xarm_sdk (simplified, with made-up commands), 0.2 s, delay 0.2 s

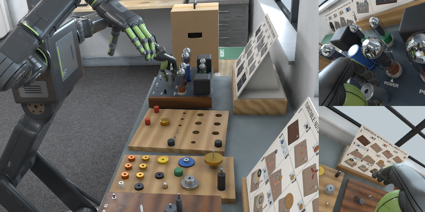R 423 -337 452, 0 0 -100, 97 -26 0, 96, tips 15 -12 123, 21 106 124, 4 106 125, -13 107 122, -28 104 102. L 415 380 105, 0 -1 -100, -73 -69 0, 18, tips 16 -30 124, 24 -63 125, 4 -63 124, -10 -43 56, -22 -42 51. Base. Camera 651 -1253 735, -16 89 -42, 99 14 -7
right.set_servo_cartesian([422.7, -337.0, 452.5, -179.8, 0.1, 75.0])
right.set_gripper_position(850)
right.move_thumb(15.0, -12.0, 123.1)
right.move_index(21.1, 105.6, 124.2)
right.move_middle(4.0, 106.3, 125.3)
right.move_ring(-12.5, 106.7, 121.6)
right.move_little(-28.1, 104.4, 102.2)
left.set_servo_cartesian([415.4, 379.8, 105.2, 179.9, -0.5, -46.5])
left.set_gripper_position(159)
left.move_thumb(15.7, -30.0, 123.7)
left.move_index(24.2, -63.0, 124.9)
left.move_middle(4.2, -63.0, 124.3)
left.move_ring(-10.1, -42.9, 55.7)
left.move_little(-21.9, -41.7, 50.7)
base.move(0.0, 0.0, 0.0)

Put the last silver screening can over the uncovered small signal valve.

right.set_servo_cartesian([422.1, -337.0, 452.8, -179.8, 0.1, 75.0])
left.set_servo_cartesian([414.8, 379.9, 110.9, 179.7, -0.4, -46.5])
left.set_gripper_position(29)
left.move_thumb(17.1, -57.0, 113.7)
left.move_index(21.4, -48.7, 119.8)
left.move_middle(5.9, -48.4, 118.3)
left.move_ring(-10.6, -42.2, 56.2)
left.move_little(-21.3, -41.3, 51.4)
base.move(-0.1, 0.0, 0.0)
